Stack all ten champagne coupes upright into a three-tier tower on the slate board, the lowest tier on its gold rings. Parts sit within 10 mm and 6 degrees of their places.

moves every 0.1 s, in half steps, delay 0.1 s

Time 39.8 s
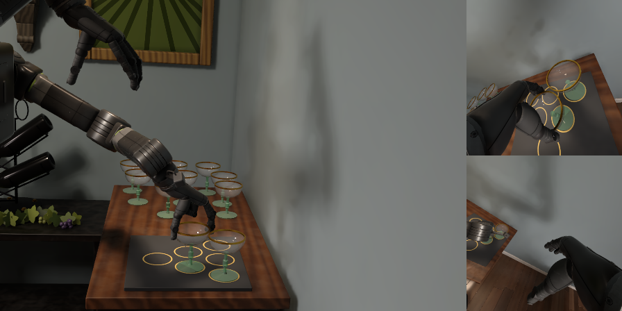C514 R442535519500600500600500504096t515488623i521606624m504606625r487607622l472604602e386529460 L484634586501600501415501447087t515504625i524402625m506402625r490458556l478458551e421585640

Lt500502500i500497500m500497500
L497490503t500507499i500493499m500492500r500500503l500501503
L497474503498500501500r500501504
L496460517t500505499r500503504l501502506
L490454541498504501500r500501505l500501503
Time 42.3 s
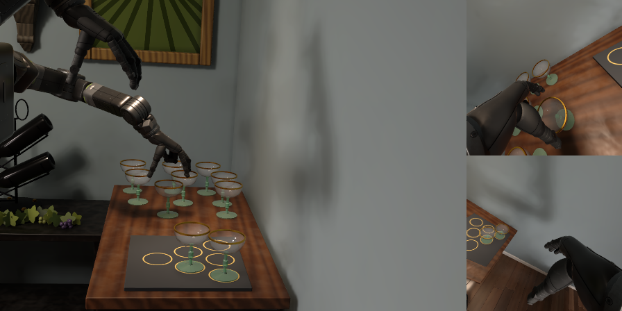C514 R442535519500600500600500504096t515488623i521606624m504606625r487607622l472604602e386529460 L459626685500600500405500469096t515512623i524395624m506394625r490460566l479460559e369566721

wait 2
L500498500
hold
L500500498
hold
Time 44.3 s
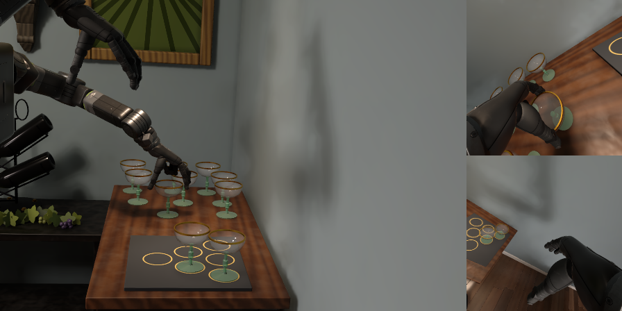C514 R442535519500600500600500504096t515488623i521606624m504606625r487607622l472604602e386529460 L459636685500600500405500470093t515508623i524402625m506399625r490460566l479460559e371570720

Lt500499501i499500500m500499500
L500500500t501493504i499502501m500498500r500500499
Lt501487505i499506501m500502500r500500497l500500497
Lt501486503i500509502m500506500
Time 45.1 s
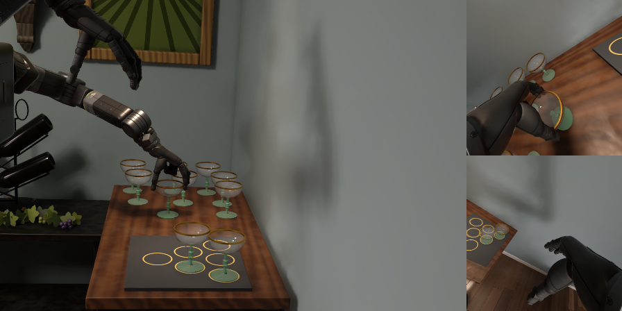C514 R442535519500600500600500504096t515488623i521606624m504606625r487607622l472604602e386529460 L459636685500600500405500470084t515503625i524404625m506403625r490460561l479460555e371570720

L501470496i500509501r500500497l500500498
L512454478500504500500
L521452458500510500500r500499497l500500498
L533460432500514500500e548510479
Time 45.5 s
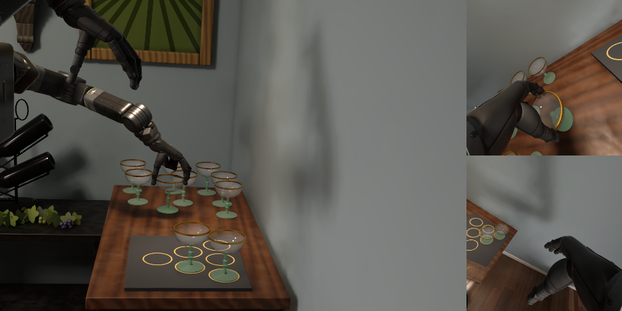C514 R442535519500600500600500504096t515488623i521606624m504606625r487607622l472604602e386529460 L461629681500600500404500473084t515503625i524404625m506404625r490460559l479459553e373569719

L542472411500516500500e566520467
L547484400500516500500r500499499l500499499e575526454
L549490401500516500500e574528448
L549492399500516500500e574526442
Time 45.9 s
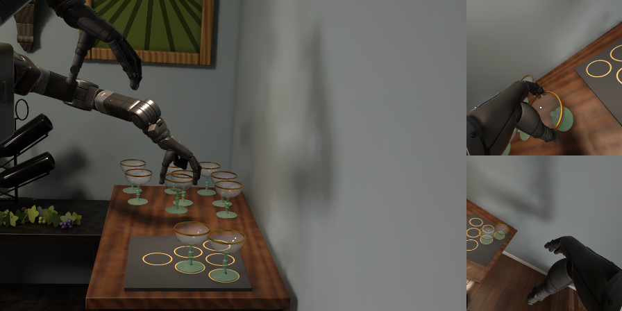C514 R442535519500600500600500504096t515488623i521606624m504606625r487607622l472604602e386529460 L471625662500600500401500484084t515503625i524404625m506404625r490458557l478459552e387574711

L547496400500516500500r499499499e570522441
L547492400500516498500
L545494402500516498500
L545492402500516498500
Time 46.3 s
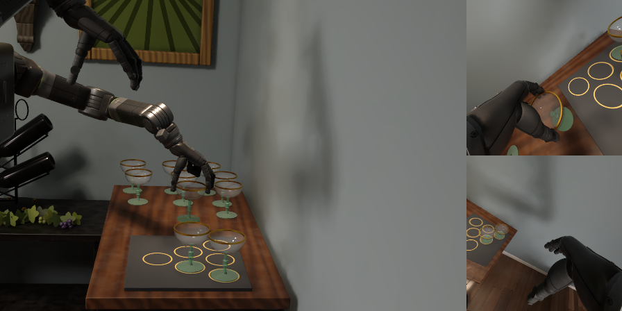C514 R442535519500600500600500504096t515488623i521606624m504606625r487607622l472604602e386529460 L481625642500600500400500495084t515503625i524404625m506404625r490458556l478458551e402578698

L546494404500516500500
L546494402500516500500
L546496402499516498500e552496420
L545498402499516498500
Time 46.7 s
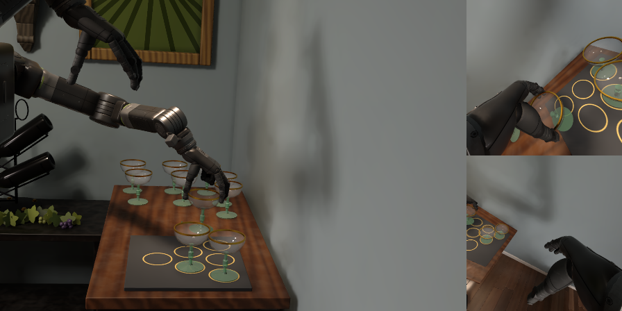C514 R442535519500600500600500504096t515488623i521606624m504606625r487607622l472604602e386529460 L492624622499600500400499507084t515503625i524404625m506404625r490458556l478458551e413579682

L544498406500516498500
L540502413500516500500
L534504426499516498500
L524508450499512498500
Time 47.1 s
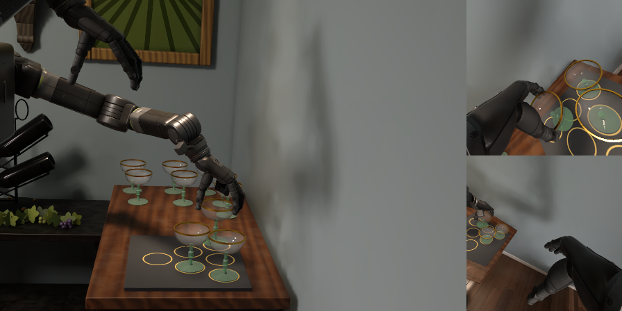C514 R442535518500600500600500504096t515488623i521606624m504606625r487607622l472604602e386529460 L501625604499600500402499518084t515503625i524404625m507404625r490458556l478458551e421578665

L513508472499508498500
L504504491
hold
hold
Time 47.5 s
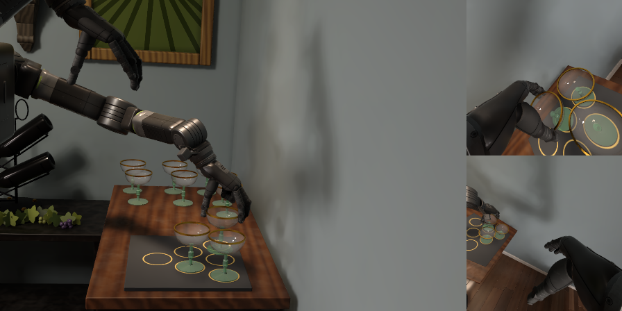C514 R442535519500600500600500504096t515488623i521606624m504606625r487607622l472604602e386529460 L503627600500600500402500521084t515503625i524404625m507404625r490458556l478458551e422578661

hold
hold
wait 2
L497496503
hold
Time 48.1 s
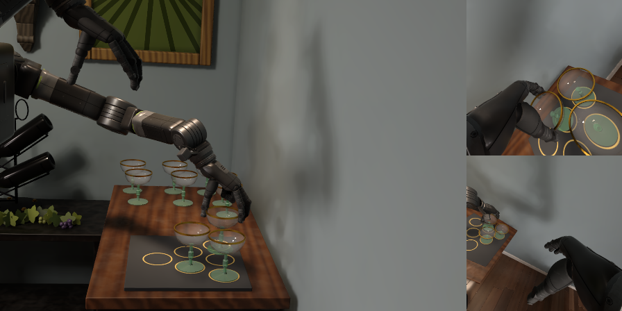C514 R442535519500600500600500504096t515488623i521606624m504606625r487607622l472604602e386529460 L503627600500600500402500521084t515503625i524404625m507404625r490458556l478458551e422578661

hold
hold
L497508503499502498500
L499520504499502496500
L497528503
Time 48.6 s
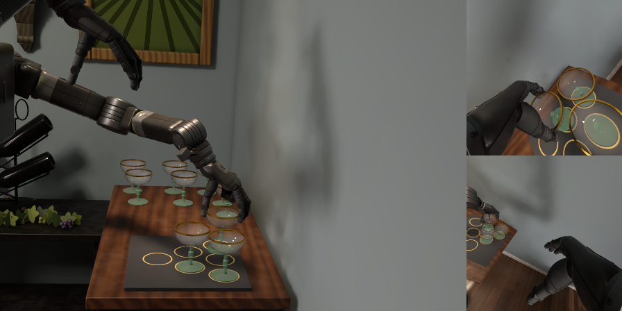C514 R442535519500600500600500504096t515488623i521606624m504606625r487607622l472604602e386529460 L503628600501600499402501522084t515503625i524404625m507404625r490458556l478458551e421579662

L498526501499500498500
L498518501
L498510501t501491501i499510501
hold
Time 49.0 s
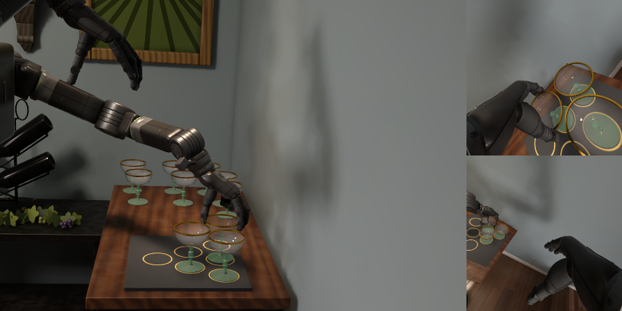C514 R442535519500600500600500504096t515488623i521606624m504606625r487607622l472604602e386529460 L503633601502600499402503522084t515503625i524404625m507404625r490458556l478458551e420582662

L498500501
hold
hold
L500498502t501487501i499511501m499505501
L500500502
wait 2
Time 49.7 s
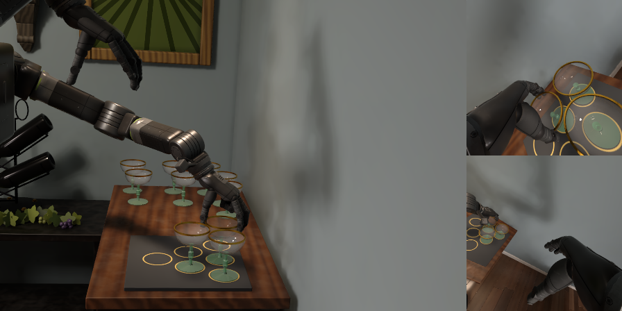C514 R442535519500600500600500504096t515488623i521606624m504606625r487607622l472604602e386529460 L503634600503600499403503522083t515503624i524406626m506405626r490458556l478458551e420582661

Lt500490501i500508501m500503500
Lt500497501i500503501m500501500
L498498501t500501500i500499500m500499500
Lt500501500i500499500m500498500
Lt500501500i500498500m500498500
L497496503t500502500i500498500m500497500
L498484508501500502500t500505499i500493500m500494500r500501501l500501501
L501470521503498505500t500506499i500492499m500491500r501503503l500502504e508476510
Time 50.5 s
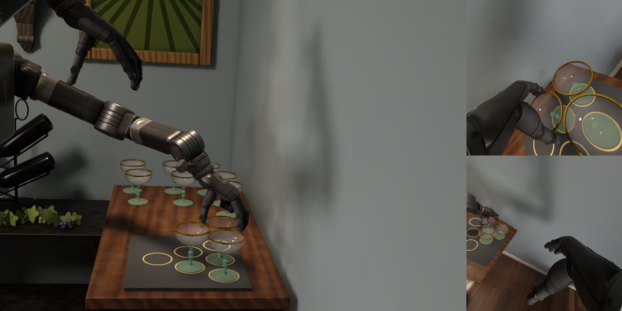C514 R442535519500600500600500504096t515488623i521606624m504606625r487607622l472604602e386529460 L503633601502600499402502522092t515507624i524401626m506401626r490458556l478459551e420582662

L504460550501484504500m500493499r500502506l500501503
L503460581500470502500i500497499l501502503
L504466604500462502500r500500503l501501504
L504476612500460500500r500500502l501501504
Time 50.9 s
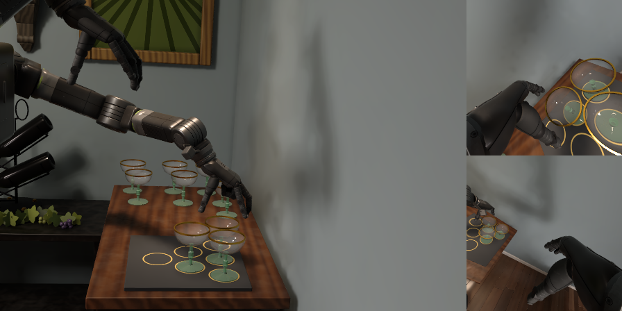C514 R442535519500600500600500504096t515488623i521606624m504606625r487607622l472604602e386529460 L503626615500600500400500505096t515512623i524396625m506394625r490460562l478461556e420578670

L505484616500460500500r500500502e485490552
L506490613500462500500r500500502e484490548
L505490614500460500500r500500502l500500501e483490543
L505494614500460500500r500500502e482494539
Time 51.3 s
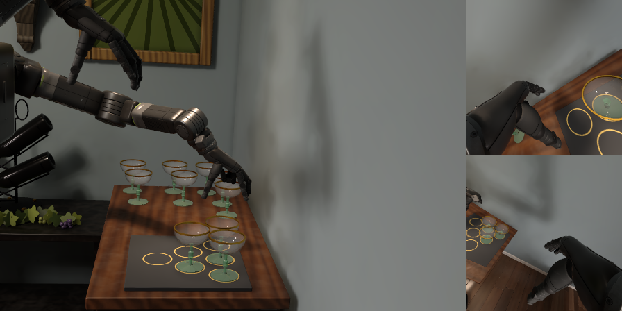C514 R442535519500600500600500504096t515488623i521606624m504606625r487607622l472604602e386529460 L504624638500600500403500477096t515512623i524396625m506394625r490460564l479461559e416576680

L505496614502462500500e486494532
L505500616501460502500e485494529
L505498616500460500500e488492526
L505500614500462500500e488492522
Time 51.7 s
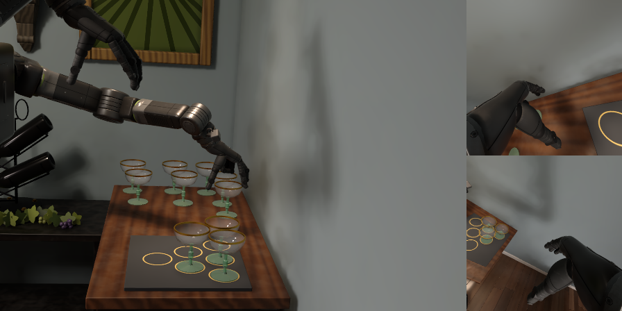C514 R442535519500600500600500504096t515488623i521606624m504606625r487607622l472604602e386529460 L505624661499600500413499451096t515512623i524396625m506394625r490460566l478461559e413575686

L505500614500462500500e492492517
L504502612502460500500e498492510
L504504604502460499500
L503508587502462500500
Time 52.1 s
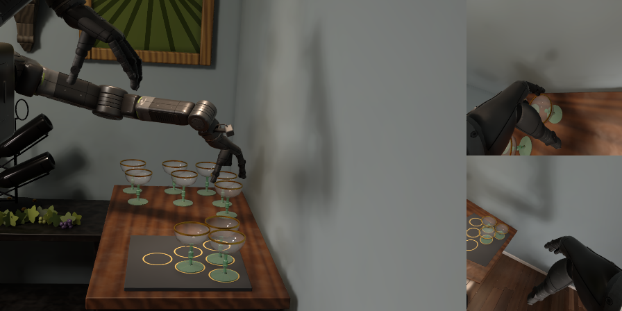C514 R442535519500600500600500504096t515488623i521606624m504606625r487607622l472604602e386529460 L506625684499600500430499429096t515512623i524396625m506394625r490460566l478461559e412573689

L502510560500470500500
L500510535500478498500
L498506516
hold
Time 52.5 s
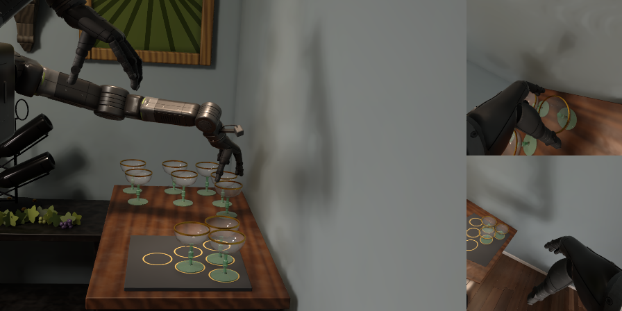C514 R442535519500600500600500504096t515488623i521606624m504606625r487607622l472604602e386529460 L506627693500600500442500418096t515512623i524396625m506394625r490460566l478461559e413573687

hold
hold
L498498500
hold
L499498498
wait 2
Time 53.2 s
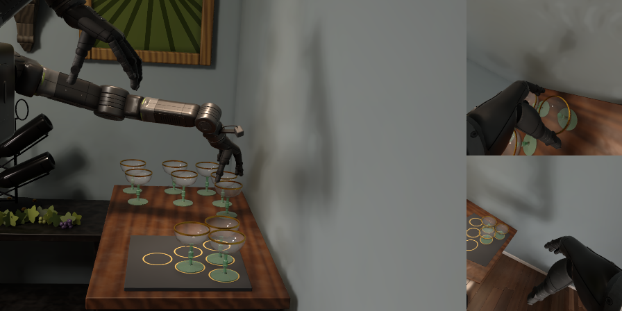C514 R442535519500600500600500504096t515488623i521606624m504606625r487607622l472604602e386529460 L506627693500600500442500418096t515512623i524396625m506394625r490460566l478461559e413574687

L498498500500498500500
hold
hold
L500518502
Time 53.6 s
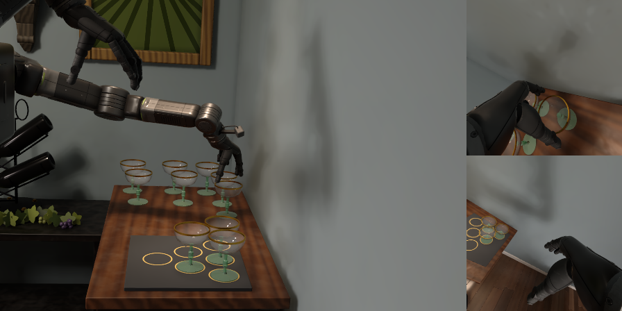C514 R442535519500600500600500504096t515488623i521606624m504606625r487607622l472604602e386529460 L506627693500600500443500418096t515512623i524396625m506394625r490460566l478461559e413574686

L500538502500502500500
L498546500
L498534500
L498518500
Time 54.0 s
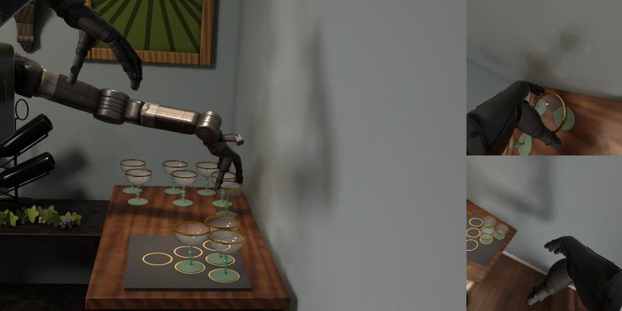C514 R442535519500600500600500504096t515488623i521606624m504606625r487607622l472604602e386529460 L506635693500600500442500418096t515512623i524396625m506394625r490460566l478461559e413577684

hold
hold
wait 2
L498500500t500498501i500502501m500503500
Lt500492501i500508500m500508500
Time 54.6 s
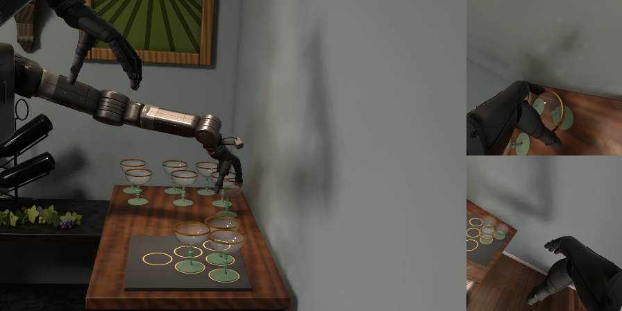C514 R442535519500600500600500504096t515488623i521606624m504606625r487607622l472604602e386529460 L506636693500600500442500418096t515512623i524396625m506395625r490460566l478461559e413577684

Lt500488501i500511500m500512500
Lt500487501i500504500m500512500
L500498502t500495502i500498500m500499500
Lt501491503i499501502m500501501r500499498l501499498
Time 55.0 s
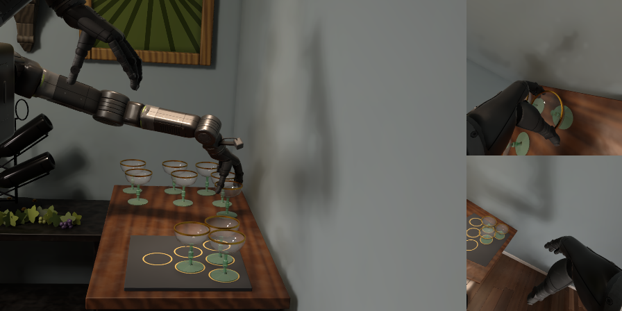C514 R442535519500600500600500504096t515488623i521606624m504606625r487607622l472604602e386529460 L506636693500600500442500418087t515503625i524402625m506402625r490460566l478461559e413577684

Lt500490502i499507503m500505501r500500497
Li500506502l501499497
Lt500489501i500508501m500507500r500500497
L498498501m500505500r500500497l500500498
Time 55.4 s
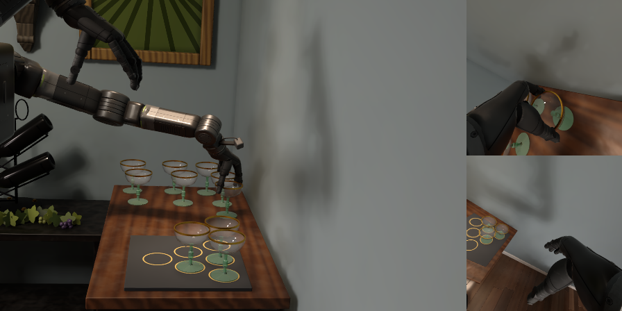C514 R442535519500600500600500504096t515488623i521606624m504606625r487607622l472604602e386529460 L506636693500600500442500418088t515505625i524400626m506403626r490460563l479460556e413577684

L496486499i499508501l500500498
L495470495t501487502m501502500r500500497l500500498
L489454477498502500500
L483448453498504500500i499503500r500499497l500499498e493484519
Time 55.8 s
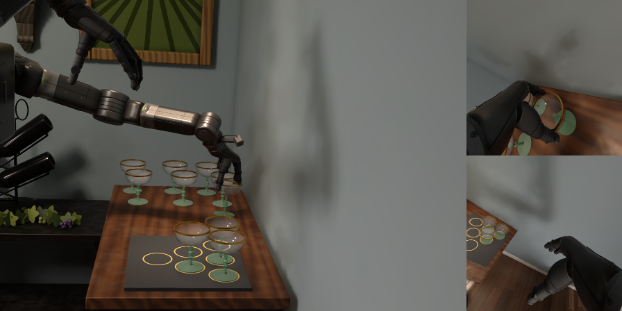C514 R442535519500600500600500504096t515488623i521606624m504606625r487607622l472604602e386529460 L506631691500600500442500419085t515504625i524404627m506404626r490460559l479460554e413576686

L473458424500508500500
L468472404500508500500m500504500r500499498l500499498
L462486392500510502500
L464490393500510502500
